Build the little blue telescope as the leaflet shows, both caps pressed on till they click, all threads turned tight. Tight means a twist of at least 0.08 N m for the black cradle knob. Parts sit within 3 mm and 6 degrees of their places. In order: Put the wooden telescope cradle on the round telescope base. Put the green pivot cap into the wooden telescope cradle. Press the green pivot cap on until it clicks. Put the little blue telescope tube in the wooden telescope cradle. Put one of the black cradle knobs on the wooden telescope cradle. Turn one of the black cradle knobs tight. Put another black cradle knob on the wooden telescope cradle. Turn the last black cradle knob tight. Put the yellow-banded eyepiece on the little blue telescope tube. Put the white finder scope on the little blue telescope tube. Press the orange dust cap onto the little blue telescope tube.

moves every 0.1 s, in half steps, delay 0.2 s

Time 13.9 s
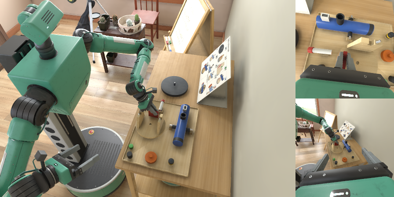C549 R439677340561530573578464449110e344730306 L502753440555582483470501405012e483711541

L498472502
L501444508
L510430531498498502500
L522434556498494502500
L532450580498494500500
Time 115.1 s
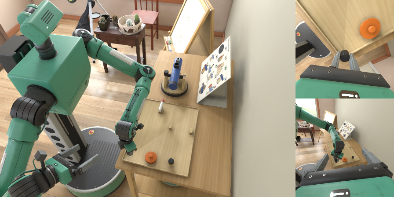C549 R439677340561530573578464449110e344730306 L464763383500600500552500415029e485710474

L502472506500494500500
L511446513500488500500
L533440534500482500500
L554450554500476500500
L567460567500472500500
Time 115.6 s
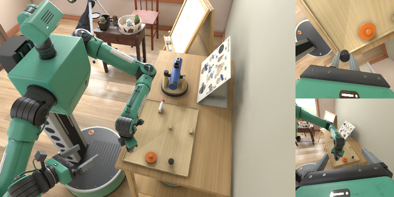C549 R439677340561530573578464449110e344730306 L466755385500600500558500418029e486707475

L572470571500470500500
L572476573500470500500
L572478573502470500500
L572480573502472500500
L570480575500472500500e508482572
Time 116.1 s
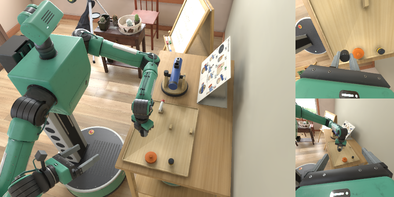C549 R439677340561530573578464449110e344730306 L485746404500600500578500437029e492703494

L568482579500470500500
L566482579500470498500
L566482579500472498500
L565482581500472500500
L563482583502470500500
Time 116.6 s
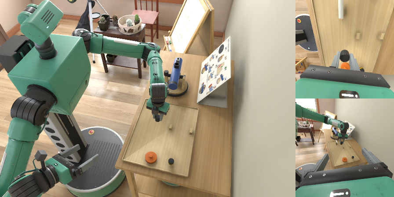C549 R439677340561530573578464449110e343730306 L504741424500600500592500461029e493700514

L559482584502472500500
L557480586500472500500
L555482590500470500500
L551482590500470500500e485482561
L547482591500472500500
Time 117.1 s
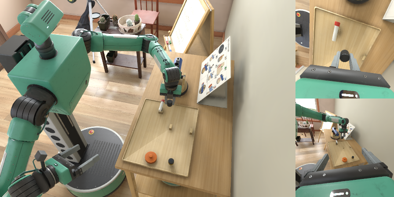C549 R439677340561530573578464449110e343730306 L521737447500600500599500487029e491697532

L545480593500472498500
L544482595500470498500
L540484595500470500500
L538484597502472500500
L536484597502472500500
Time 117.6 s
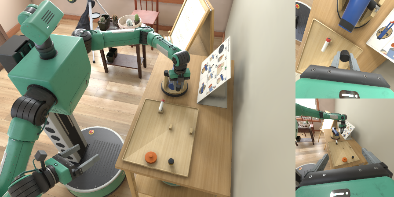C549 R439677340561530573578464449110e344730306 L534732472500600500599500516029e486693549

L534486600500470500500
L532490600500470500500e475486542
L532496598500472500500e477486538
L524510578500476500500e480498528
L516524553500480500500e485506517
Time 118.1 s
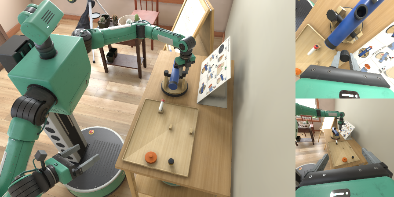C549 R439677340561530573578464449110e344730306 L544729499500600500591500542029e479690562

L508526527502486498500
L501520510502492500500
L498512502
L498506500
L498502500500500498500
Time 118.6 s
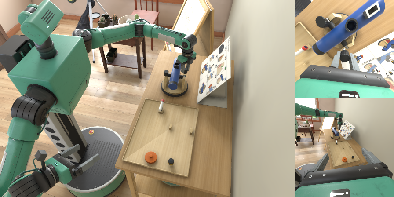C549 R439677341561530573578464449110e344730306 L548735509499600500584500555029e475690566

L498498500
hold
hold
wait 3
L496508498
L494516498
